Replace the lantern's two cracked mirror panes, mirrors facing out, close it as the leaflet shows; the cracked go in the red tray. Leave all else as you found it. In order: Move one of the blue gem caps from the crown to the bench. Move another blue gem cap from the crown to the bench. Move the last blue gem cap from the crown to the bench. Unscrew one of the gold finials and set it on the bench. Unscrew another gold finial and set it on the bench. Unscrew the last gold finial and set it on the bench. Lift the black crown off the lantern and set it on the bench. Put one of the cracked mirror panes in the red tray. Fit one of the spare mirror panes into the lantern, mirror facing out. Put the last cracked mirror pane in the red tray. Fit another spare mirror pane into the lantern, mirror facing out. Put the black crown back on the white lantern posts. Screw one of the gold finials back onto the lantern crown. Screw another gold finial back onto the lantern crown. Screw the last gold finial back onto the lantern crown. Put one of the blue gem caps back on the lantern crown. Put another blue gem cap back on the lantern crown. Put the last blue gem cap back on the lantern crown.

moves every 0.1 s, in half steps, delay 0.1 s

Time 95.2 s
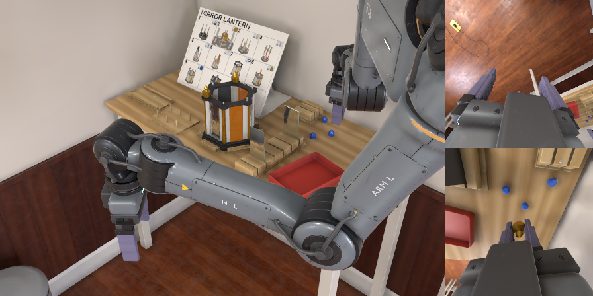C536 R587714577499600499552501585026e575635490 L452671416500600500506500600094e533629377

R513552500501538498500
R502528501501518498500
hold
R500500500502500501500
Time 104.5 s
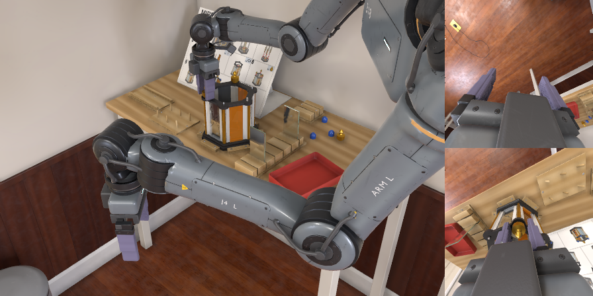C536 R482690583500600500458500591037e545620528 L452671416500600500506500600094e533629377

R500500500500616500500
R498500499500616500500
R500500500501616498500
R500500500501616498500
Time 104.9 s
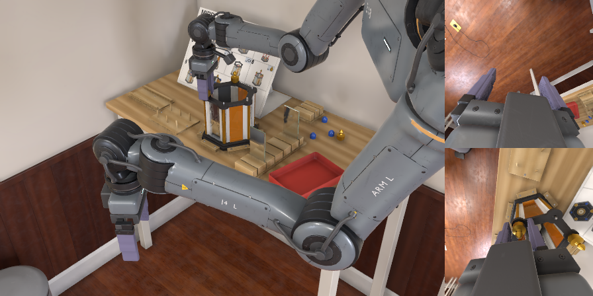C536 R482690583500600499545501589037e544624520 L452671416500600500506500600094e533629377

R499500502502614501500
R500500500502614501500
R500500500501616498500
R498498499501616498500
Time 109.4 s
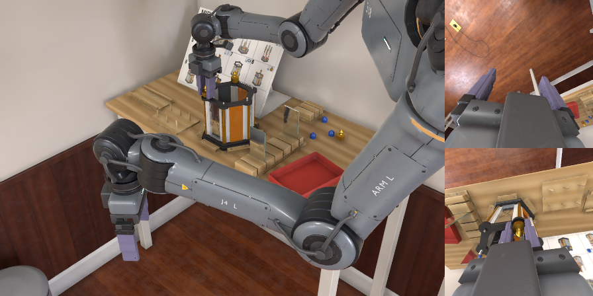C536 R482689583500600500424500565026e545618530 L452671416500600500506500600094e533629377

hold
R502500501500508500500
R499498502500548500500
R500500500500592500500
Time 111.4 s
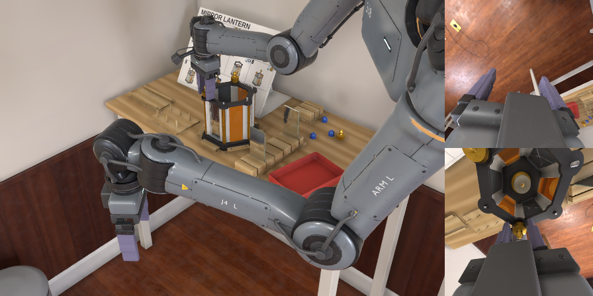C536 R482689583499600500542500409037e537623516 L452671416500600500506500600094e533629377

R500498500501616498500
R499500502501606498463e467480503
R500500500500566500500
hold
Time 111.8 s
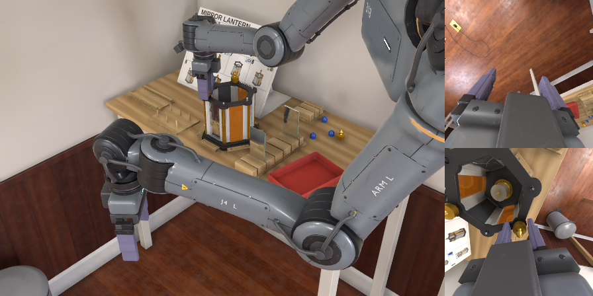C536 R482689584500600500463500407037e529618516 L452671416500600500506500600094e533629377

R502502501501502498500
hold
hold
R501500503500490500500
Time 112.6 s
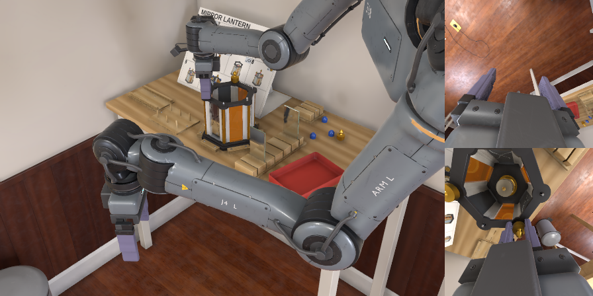C536 R482689583500600500505500400026e532620516 L452671416500600500506500600094e533629377

R501500503500380500500
R501500503500380500500
R501500503500380500500
R501500503500380500500
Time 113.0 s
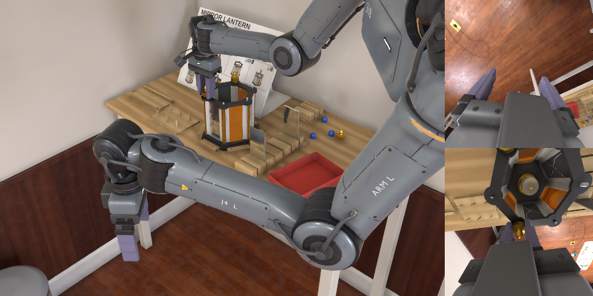C536 R482689583500600499581500442026e538623516 L452671416500600500506500600094e533629377

R501500503502380501500
R501500503502382501500
R501500503500382500500
R501500503500380500500
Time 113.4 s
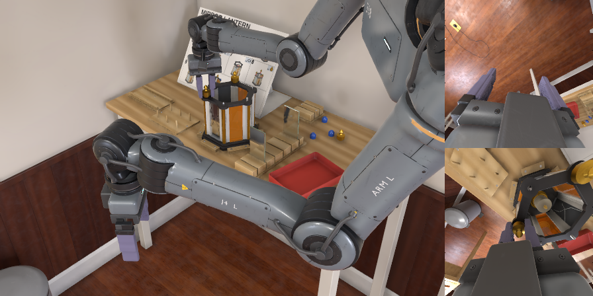C536 R482689583500600500596500527026e542625516 L452671416500600500506500600094e533629377

R501500503500380500500
R501500503500380500500
R501500503500380500500
R501500503500382500500
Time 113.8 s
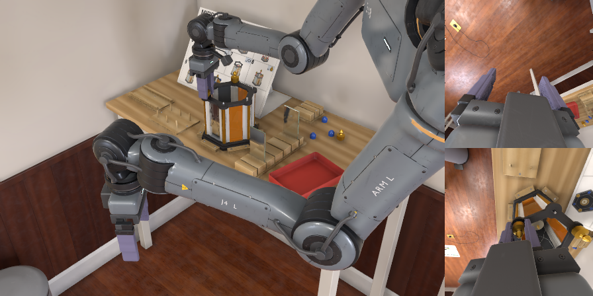C536 R482689583500600500539500592026e544624519 L452671416500600500506500600094e533629377

R501500503500382500500
R501500503500380500500
R501502503500380500500e503476546
R501502503500388500511
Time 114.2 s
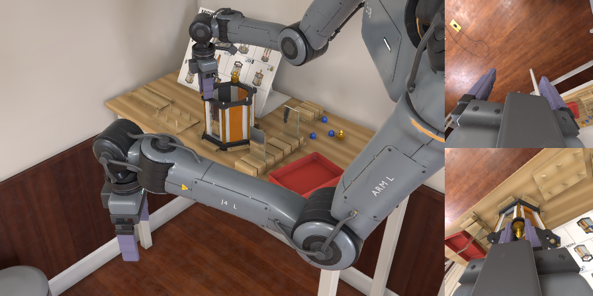C536 R482689583500600500453500588026e544621525 L452671416500600500506500600094e533629377

R502502501500430500500
R502502501500474500500
hold
hold
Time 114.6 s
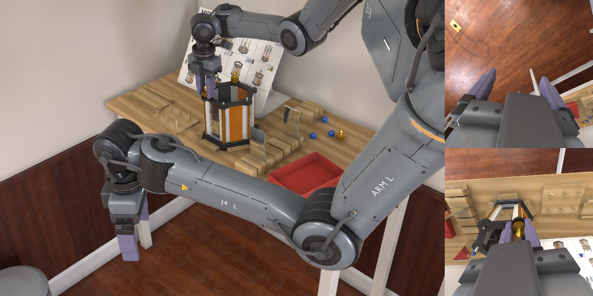C536 R482689583500600500421500561031e545618531 L452671416500600500506500600094e533629377

R502500501
hold
hold
R500500500
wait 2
R500500500500550500500
R500500500500600500500
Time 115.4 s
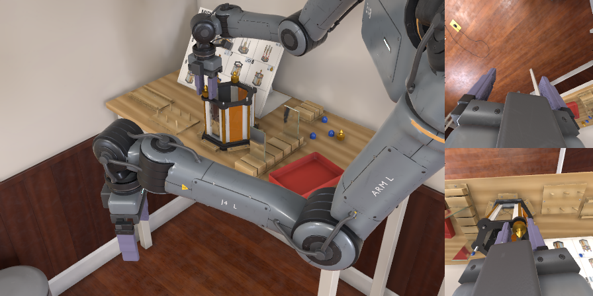C536 R482689583500600500421500561037e545618531 L452671416500600500506500600094e533629377

R501502498500614500500
R500500500501616498500
R500500500501616498500
R498500499502616501500
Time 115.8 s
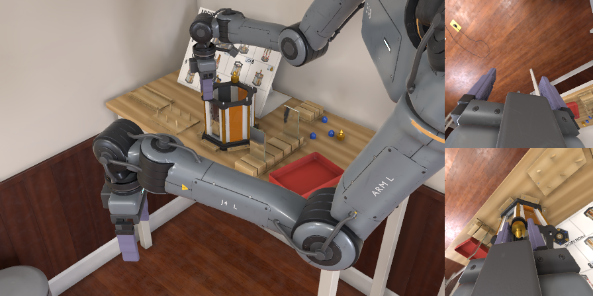C536 R483689584500600499491501600037e544622524 L452671416500600500506500600094e533629377

R501500498502616501500
R500500500500616500500
R499500502500616500500
R500500500501614498500
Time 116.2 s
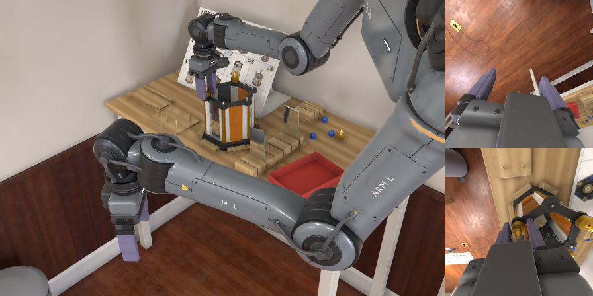C536 R483689583500600500572501569037e544625518 L452671416500600500506500600094e533629377

R500500500501614498500
R498500499500616500500
R500500500502616501500
R500500500501616498500
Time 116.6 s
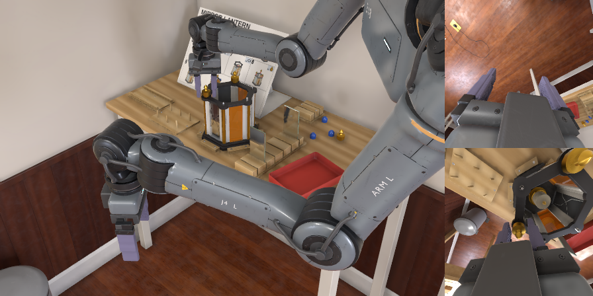C536 R482689584500600499599500487037e542625516 L452671416500600500506500600094e533629377

R500500500501616498500
R499498502501616498500
R500500500500614500500
R500500500500614500500
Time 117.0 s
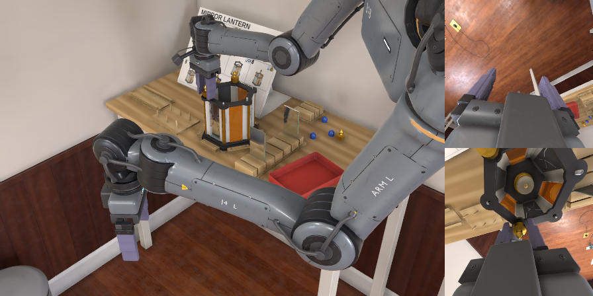C536 R482689583500600500552500414037e537623516 L452671416500600500506500600094e533629377

R500500500501616498500
R500500500501608498463
R500498500501566498500
R500500500
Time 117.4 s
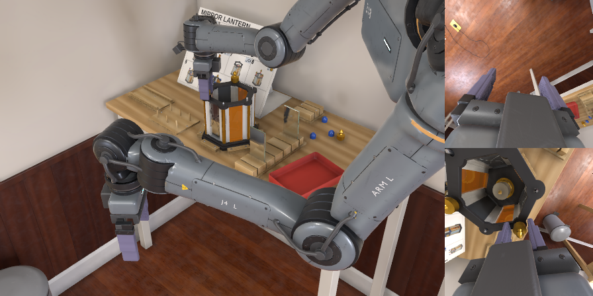C536 R482689584500600500468500405037e528618516 L452671416500600500506500600094e533629377

hold
R500500500500500500500
hold
R501498503500492500500
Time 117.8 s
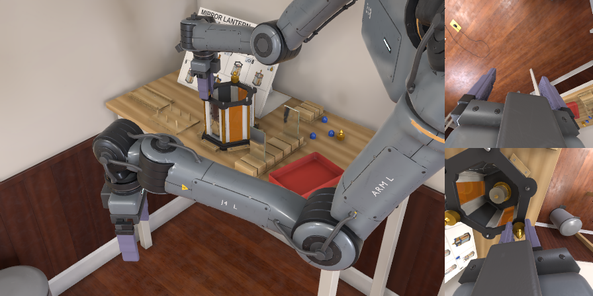C536 R482689583500600500459500409025e527617517 L452671416500600500506500600094e533629377

R501498503500450500500e527516497
R501498503499406502500
R501498503499386502500
R500500500500382500500
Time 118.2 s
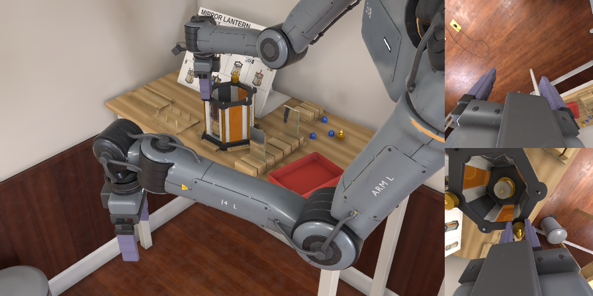C536 R482689583500600500494500400025e532620516 L452671416500600500506500600094e533629377

R500498500500380500500
R502498501500380500500
R502498501500382500500
R502498501500382500500
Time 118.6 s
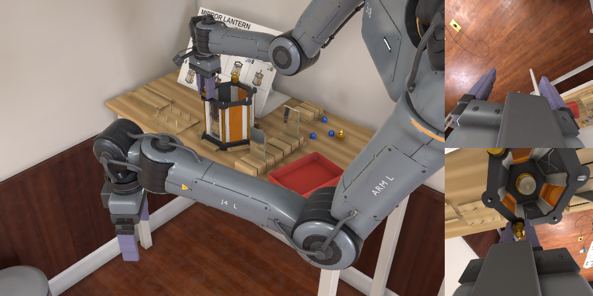C536 R482689584500600500575500434025e539623516 L452671416500600500506500600094e533629377

R502498501500380500500
R502498501500382500500
R502498501500382500500
R502500501500382500500
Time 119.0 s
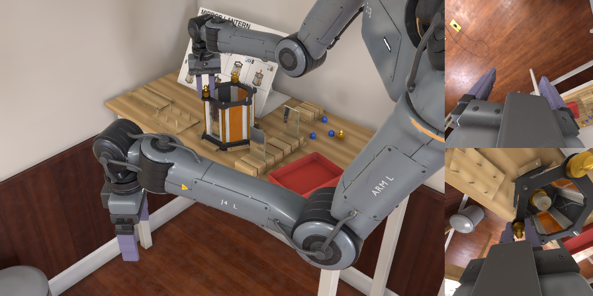C536 R482689583500600500599500516025e542625517 L452671416500600500506500600094e533629377

R502500501500382500500
R504500501500380500500
R504500501500380500500
R504500501500382500500
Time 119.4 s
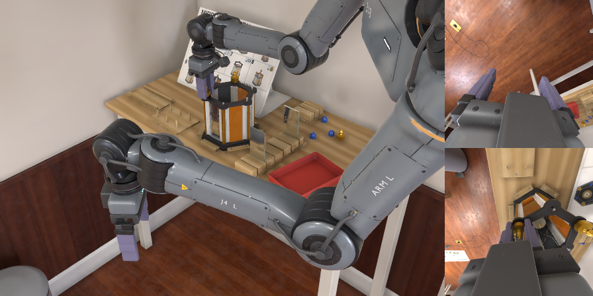C536 R482689583500600500549500587025e544624519 L452671416500600500506500600094e533629377

R504500501500382500500
R504500501500382500500
R503500503500382500500
R505500504501390498512
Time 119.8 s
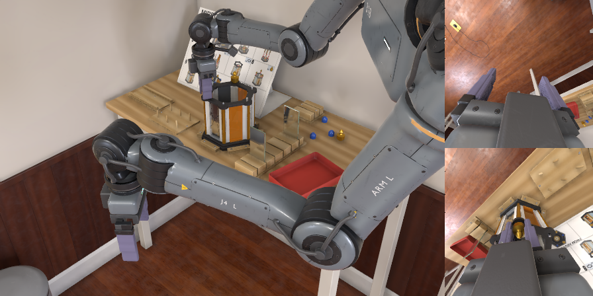C536 R482689583500600500462500593025e545621525 L452671416500600500506500600094e533629377

R505500504501430498500
hold
hold
R502500501500498500500
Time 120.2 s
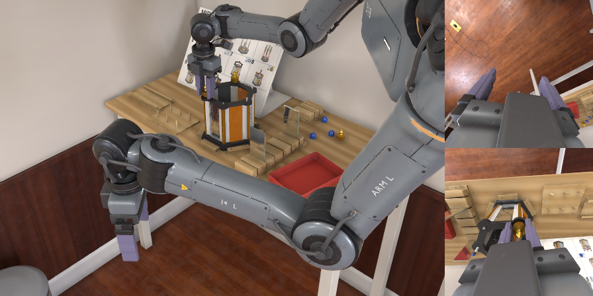C536 R482689583500600500421500561035e545618530 L452671416500600500506500600094e533629377

hold
R501500498500508500500
R500500500500550500500
R498500499500594500500
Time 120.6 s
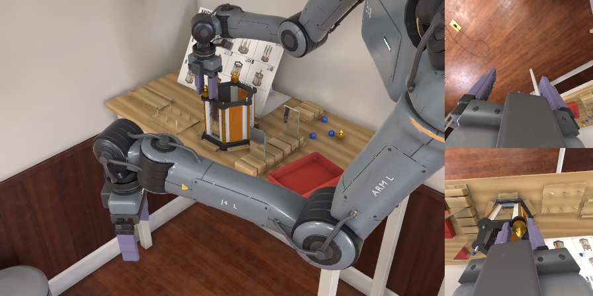C536 R483689584500600500422500563037e545618530 L452671416500600500506500600094e533629377

R498500499500612500500
R500500500500616500500
R502500501500616500500
R500500500501616498500
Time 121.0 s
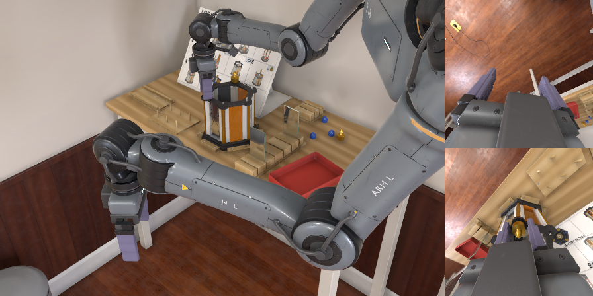C536 R482689584500600500491500600037e544622523 L452671416500600500506500600094e533629377

R500500500501616498500
R498500499502616501500
R500500500502614501500
R500500500501614498500
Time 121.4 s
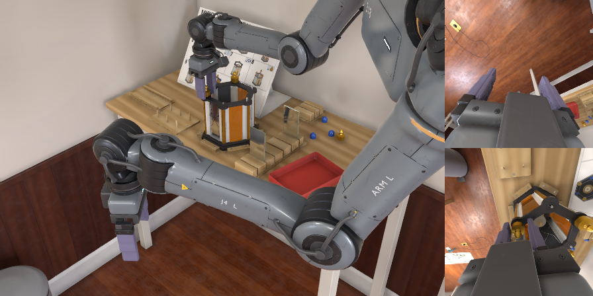C536 R482689584500600500572500569037e544625518 L452671416500600500506500600094e533629377

R499498502501616498500
R500500500500616500500
R501502498500616500500
R500500500501616498500
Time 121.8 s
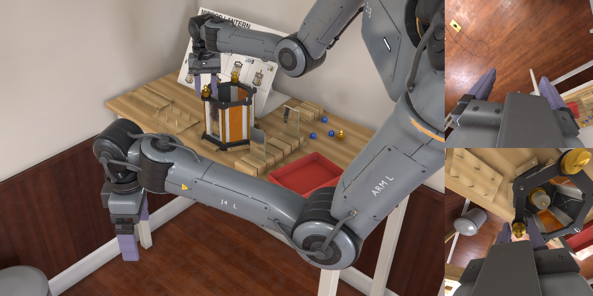C536 R482689584500600499599500487037e541624516 L452671416500600500506500600094e533629377

R499498502501616498500
R499500502503616499500e481492500
R500500500500614500500
R501500498500614500500
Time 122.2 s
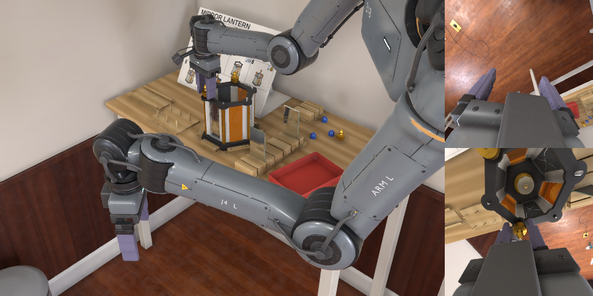C536 R482689584500600500552500414037e537623516 L452671416500600500506500600094e533629377

R500500500501616498500
R500500500501608498463
R500500500500566500500
R500500500500522500500
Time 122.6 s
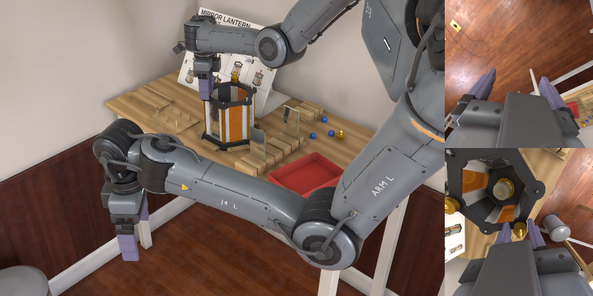C536 R483689584500600500468500405037e529618516 L452671416500600500506500600094e533629377

hold
hold
hold
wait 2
R501500503501448498500
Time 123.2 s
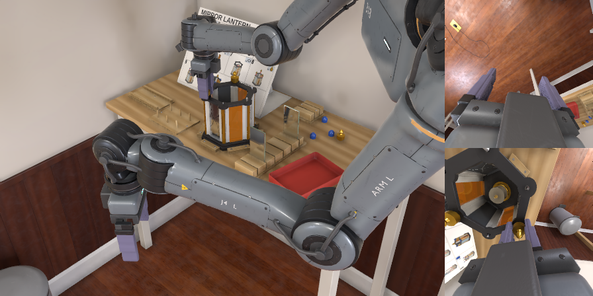C536 R482689583500600500459499409026e528617516 L452671416500600500506500600094e533629377

R501500503501400498500
R501500503500384500500
R501500503500380500500
R501500503500380500500
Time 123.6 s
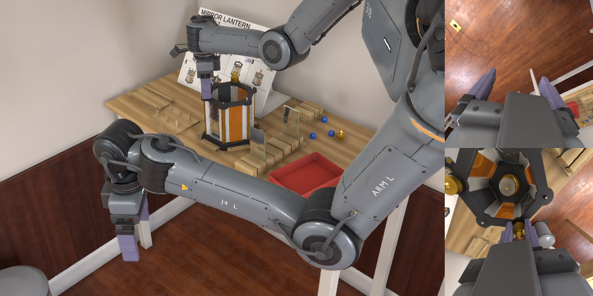C536 R482689583500600499516499401026e533621516 L452671416500600500506500600094e533629377

R502500501500380500500
R502500501500380500500
R502500501500380500500
R502500501500380500500
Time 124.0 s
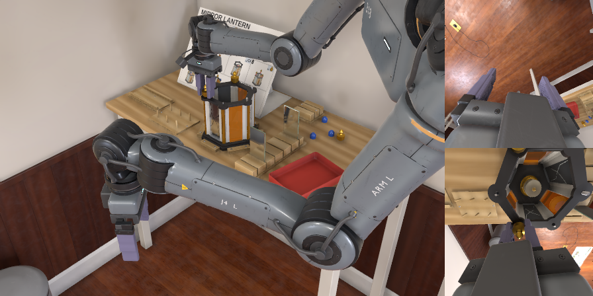C536 R482689583500600500587500451026e539624516 L452671416500600500506500600094e533629377

R502500501500380500500
R502500501500382500500
R502500501500382500500
R504500501500380500500
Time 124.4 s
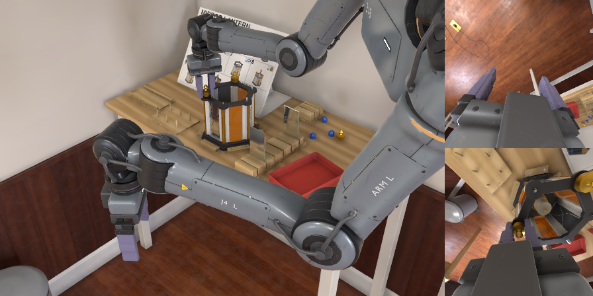C536 R482689583500600500593500537026e543625517 L452671416500600500506500600094e533629377

R504500501500380500500
R504500501500380500500
R504500501500380500500e504488529
R504500501500380500500
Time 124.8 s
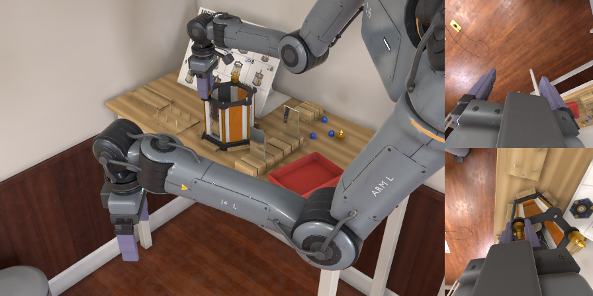C536 R482689583500600500529500596026e544624520 L452671416500600500506500600094e533629377

R504500501500382500500
R504500501500382500500
R506500502501388498511
R506500502501430498500
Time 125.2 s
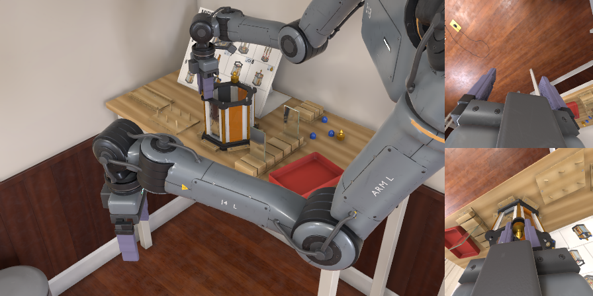C536 R482689583499600500443500582026e544620528 L452671416500600500506500600094e533629377

R505500504500474500500
hold
hold
R502500501
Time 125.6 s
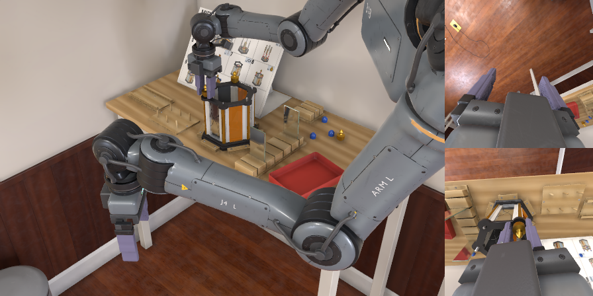C536 R482689583500600500421500561036e545618531 L452671416500600500506500600094e533629377

R499500497500506500500
R499500497500548500500
R500500500501594498500
R501502498501614498500
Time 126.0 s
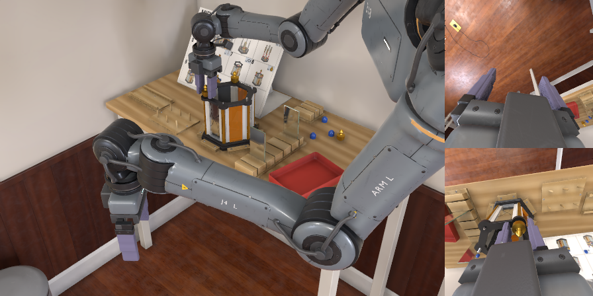C536 R482689584500600500432500573037e545619529 L452671416500600500506500600094e533629377

R500500500500616500500
R502500501500616500500
R500500500500616500500
R500500500503614499500
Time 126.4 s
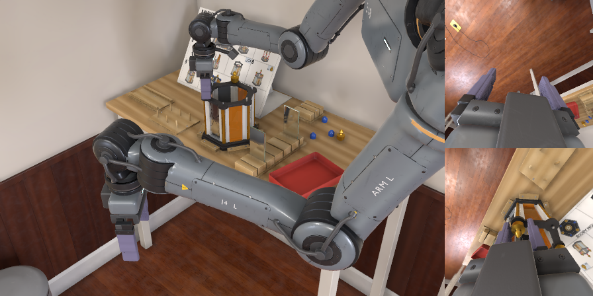C536 R483689584500600499514501599037e544623522 L452671416500600500506500600094e533629377

R500500500503614499500
R498500499500616500500
R498500499500616500500
R499498502501616498500
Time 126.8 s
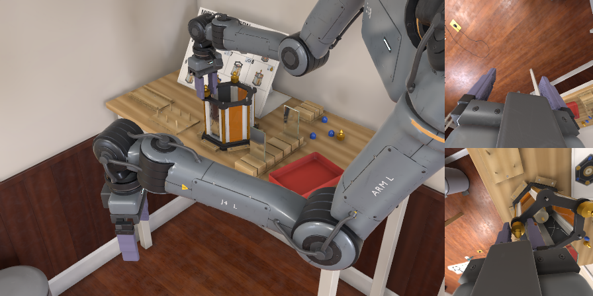C536 R483689583500600499586500552037e543625517 L452671416500600500506500600094e533629377

R500500500501614498500
R500500500502614501500
R500500500502616501500
R500500500500616500500
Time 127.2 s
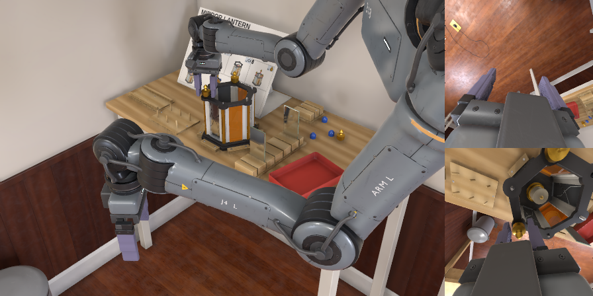C536 R482689584500600500594500466037e541624516 L452671416500600500506500600094e533629377

R500500500501616498500
R500500500501616498500
R500500500500616500500
R499500502500614500500e467480503
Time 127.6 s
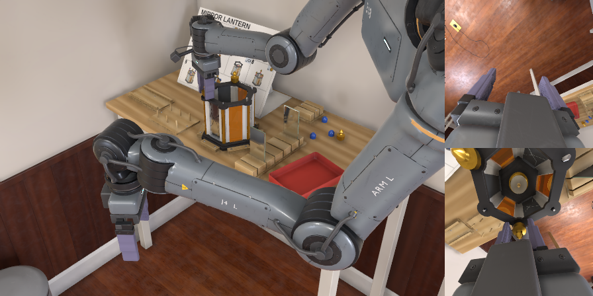C536 R482689583500600500532500405037e535622516 L452671416500600500506500600094e533629377

R500500500501606498463
R502498501501566498500
R500498500500522500500
hold
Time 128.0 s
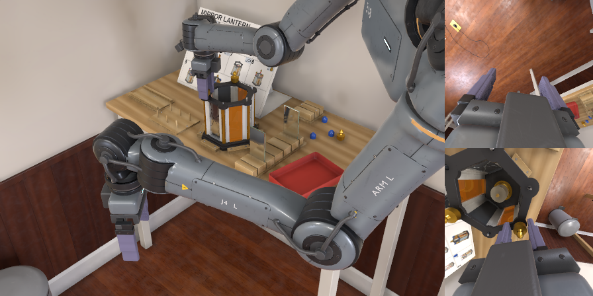C536 R482689583500600500460500408037e528618516 L452671416500600500506500600094e533629377

hold
hold
R501500503
hold
R501500503501492498500
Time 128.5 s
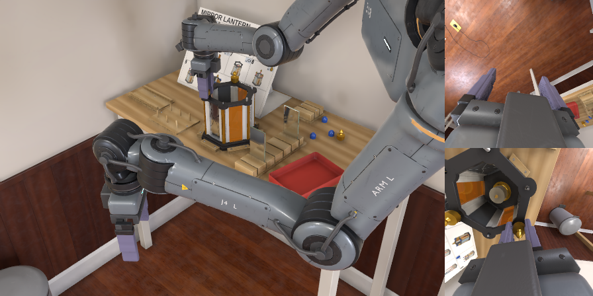C536 R482689583500600500459500409026e528618516 L452671416500600500506500600094e533629377

R501500503500450500500
R501500503500404500500
R501500503500386500500
R501500503500382500500
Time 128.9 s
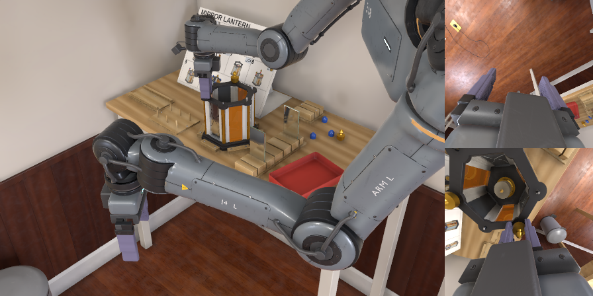C536 R482689583500600500495500400026e532620516 L452671416500600500506500600094e533629377

R501500503500382500500
R502500501500382500500
R502500501500380500500
R502500501500380500500
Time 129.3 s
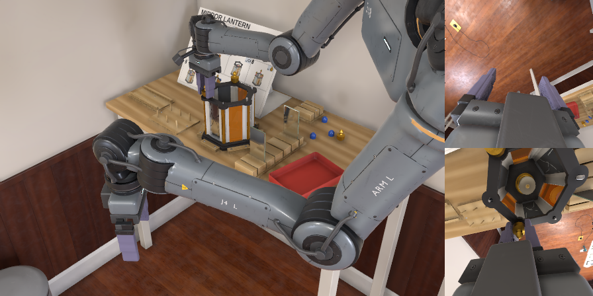C536 R482689583500600499574500433026e538623516 L452671416500600500506500600094e533629377

R502500501502382501500
R502500501500382500500
R503500499500382500500
R503500499500382500500
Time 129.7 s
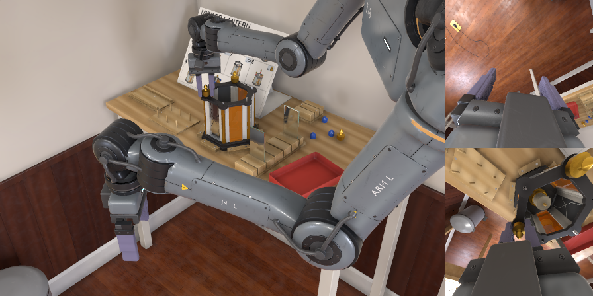C536 R482689584500600500599500516026e542625517 L452671416500600500506500600094e533629377

R504500499500382500500
R504500499500380500500
R504502501500380500500
R504502501500382500500
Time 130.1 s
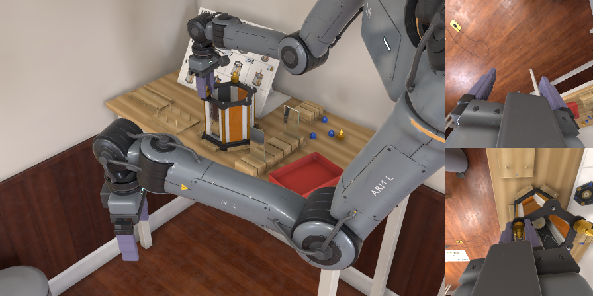C536 R482689583500600500549500587026e544624519 L452671416500600500506500600094e533629377

R504500501501382498500
R504500501501382498500e502480541
R504500501500382500500
R504500501498390499500
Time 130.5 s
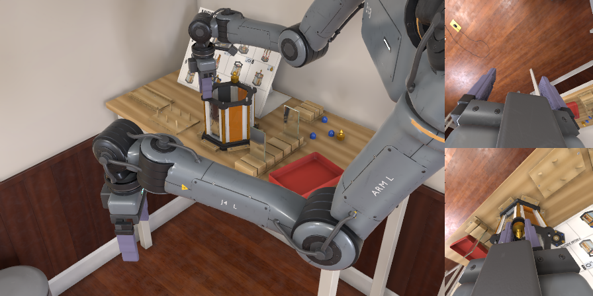C536 R482689583500600500462500593026e544621525 L452671416500600500506500600094e533629377

R506498502501432498500
R503494503501476498500
hold
R503496503500498500500
